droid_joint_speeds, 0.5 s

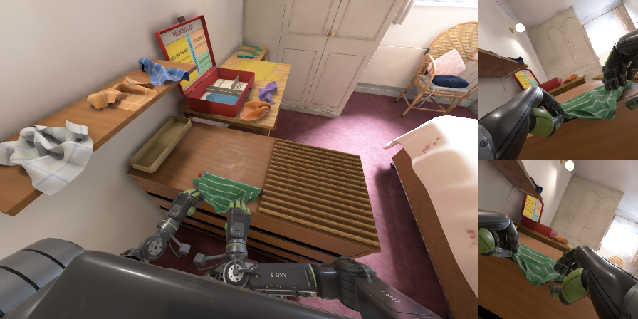R joints 25 11 -100 104 -56 -88 105, 323 98 720, 62 29 -73, 77 -4 64, 29, tips 15 25 124, 21 69 125, 4 69 125, -13 69 122, -27 72 109. L joints -37 38 -12 117 73 19 -36, 348 227 715, 67 -28 -69, -72 -2 -70, 0, tips 14 -47 121, 21 -59 125, 4 -58 124, -12 -54 122, -27 -56 109. Torso joints 345. Base. Head 12 50. Camera 95 18 1310, 63 13 -77, 21 -98 0

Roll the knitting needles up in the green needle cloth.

[-0.03, 0.03, 0.07, 0.21, 0.15, -0.09, -0.19, 0.64, 0.000, -0.003, 0.000, 0.000, 0.004, 0.000, 0.000, 0.006, 0.000, 0.000, 0.004, 0.000, -0.002, 0.001, 0.000, 0.01, 0.03, -0.05, -0.07, -0.09, 0.13, 0.08, 1.00, 0.000, 0.000, 0.000, 0.000, 0.000, 0.000, 0.000, 0.000, 0.000, 0.000, 0.000, 0.000, 0.000, 0.000, 0.000, 0.000, 0.000, 0.000, 0.000, 0.00, 0.00]
